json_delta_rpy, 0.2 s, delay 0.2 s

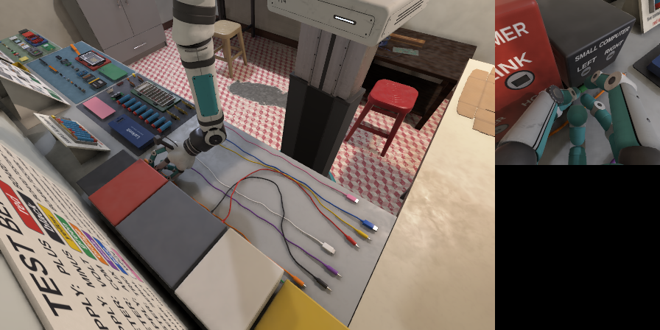R 632 -156 32, 72 -42 -55, -68 -28 -68, 12, tips 0 -8 146, 28 -9 147, 7 10 147, 12 -17 93, -16 -5 147. Base. Camera 717 393 669, -40 -44 -80, -72 70 -3

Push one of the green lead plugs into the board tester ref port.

{"arm": {"position": {"x": -5.1, "y": -1.5, "z": -5.6}, "rotation": {"roll": -0.1, "pitch": 0.0, "yaw": -3.0}}}
